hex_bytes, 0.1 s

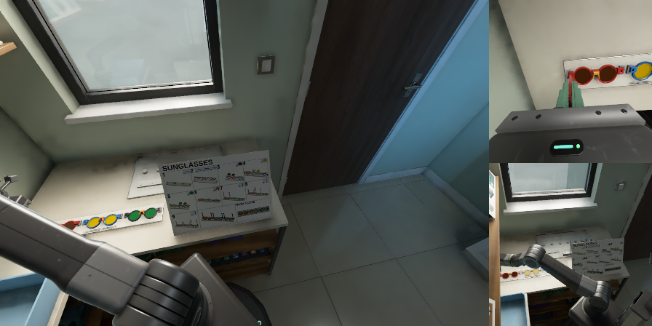R -825 685 369, 1 100 0, 98 -1 21, 4. Base. Head -46 45. Camera 776, 0 71 70, 100 0 0

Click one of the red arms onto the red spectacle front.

800800800800800800D30800800800800800
